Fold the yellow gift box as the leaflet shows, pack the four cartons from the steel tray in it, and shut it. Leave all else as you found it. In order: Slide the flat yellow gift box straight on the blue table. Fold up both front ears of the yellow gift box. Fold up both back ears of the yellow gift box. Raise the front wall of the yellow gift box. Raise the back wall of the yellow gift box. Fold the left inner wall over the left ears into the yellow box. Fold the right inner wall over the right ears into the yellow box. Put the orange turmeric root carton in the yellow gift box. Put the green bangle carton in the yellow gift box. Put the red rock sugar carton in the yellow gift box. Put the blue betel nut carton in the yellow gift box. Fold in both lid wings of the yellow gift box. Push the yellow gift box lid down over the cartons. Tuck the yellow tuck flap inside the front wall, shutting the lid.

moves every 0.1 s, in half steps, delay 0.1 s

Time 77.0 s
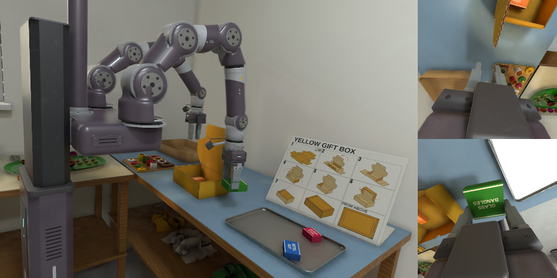C511 R523585491500600499536499407071e503461479 L485566592498600499416498446029e446465557

R450498599500476502500
R452500599500476502500
R452500601502478502500
R452500601502486502500
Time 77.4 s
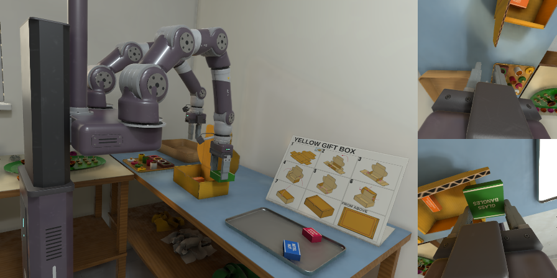C511 R515584509500600499549499413071e496463488 L485566592498600499416498446029e446465557

R455502594
R468508565
R485514529
R495512507
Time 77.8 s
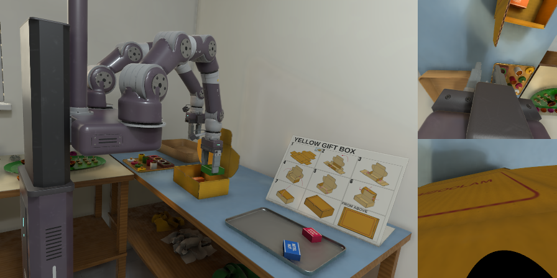C511 R506586528500600499555499416071e489469498 L485566592498600499416498446029e446465557

hold
R500498498502500500500
hold
R500504498
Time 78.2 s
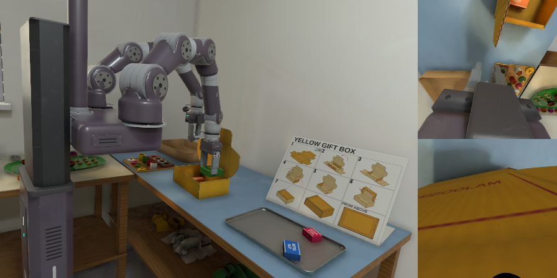C511 R506587528500600500555500416071e489469499 L485566592498600499416498446029e446465557

R502534502
R505564503
R504570501
R502560500
